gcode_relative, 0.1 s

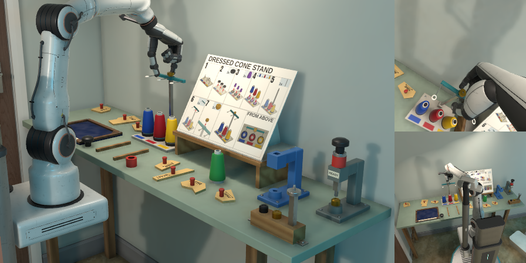R 630 206 1078, -1 0 -100, 100 1 -1, 28, tips 21 35 176, 20 108 179, 9 61 106, -14 57 94, -30 56 84. Base. Camera -617 -1506 1490, 61 74 -30, 77 -64 0

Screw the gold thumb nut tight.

G91 G1 X1.6 Y-2.0 Z0.3 A0.0 B0.0 C0.0 S23.4
M100 (index) 0.1 -2.0 -0.3
